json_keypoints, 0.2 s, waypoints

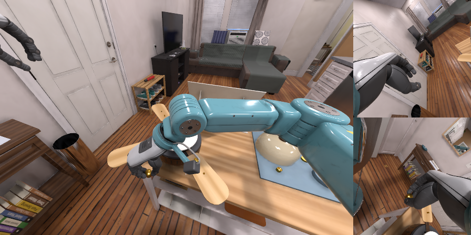R 338 83 203, 1 0 -100, -8 100 0, 12, tips 15 32 124, 21 59 126, 4 59 126. L 506 388 466, 34 1 -94, -94 -5 -34, 26, tips 15 -26 124, 21 -68 125, 5 -68 125. Base. Head 0 39. Camera 172 0 544, 78 0 -63, 0 -100 0
{"right": {"points": [337.2, 83.4, 322.7, 339.1, 67.5, 202.7, 336.5, 99.4, 202.7], "thumb": [15.3, 32.2, 124.3], "index": [20.9, 58.8, 125.6], "middle": [3.9, 59.4, 125.7]}, "left": {"points": [464.4, 386.6, 578.9, 484.0, 386.9, 458.3, 527.5, 389.2, 474.3], "thumb": [15.1, -26.3, 124.2], "index": [21.4, -67.6, 125.0], "middle": [4.6, -67.9, 125.3]}, "base": [0.0, 0.0, 0.000], "head": [0.000, 0.681]}

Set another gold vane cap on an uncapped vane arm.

{"right": {"points": [338.6, 83.9, 322.6, 339.8, 73.7, 202.6, 338.1, 94.0, 202.6], "thumb": [16.3, 42.6, 121.5], "index": [20.3, 52.3, 123.6], "middle": [4.3, 56.5, 124.9]}, "left": {"points": [465.9, 387.1, 578.6, 485.4, 387.4, 457.9, 528.7, 389.7, 473.8], "thumb": [14.9, -26.1, 124.2], "index": [21.4, -68.2, 125.0], "middle": [4.5, -67.4, 125.2]}, "base": [47.7, 27.2, -0.029], "head": [-0.001, 0.682]}
